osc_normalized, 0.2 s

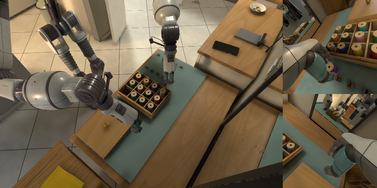R 797 -295 182, -1 0 -100, 98 17 -1, 42, tips 21 27 153, 30 89 154, 6 89 154. L 753 94 68, -1 1 -100, -71 71 1, 42, tips 21 -27 153, 30 -89 155, 5 -90 155. Camera 1025 -485 899, -32 41 -85, 79 61 -1

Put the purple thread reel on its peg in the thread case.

[-0.001, 0.000, 0.000, 0.000, 0.000, 0.000, 0.29, 0.000, 0.000, 0.000, 0.000, 0.000, 0.000, 0.000, 0.000, 0.000, 0.000, 0.002, -0.004, 0.000, 0.000, 0.000, 0.28, 0.000, 0.000, 0.000, 0.000, 0.000, 0.000, 0.000, 0.000, 0.000]
